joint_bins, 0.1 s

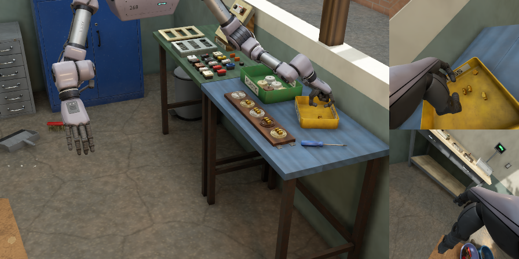R joints 25 25 93 25 -81 1, 592 -424 998, 0 0 -100, 100 0 0, 96, tips 15 -12 123, 26 105 124, 5 106 125, -16 106 122, -40 102 103. L joints 11 33 65 -1 -60 64, 464 634 821, 1 0 -100, -42 -91 0, 15, tips 15 -26 108, 23 -67 111, 5 -44 67, -12 -41 60, -27 -39 54. Torso joints 518. Base. Camera 1955 -669 1820, -78 36 -50, 42 91 0

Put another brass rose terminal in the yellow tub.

128 128 128 128 128 128 255 128 128 128 128 128 128 128 128 128 128 128 128 128 128 128 114 127 150 125 111 143 34 128 128 128 128 128 128 128 127 129 128 128 128 128 128 128 128 128 128 128
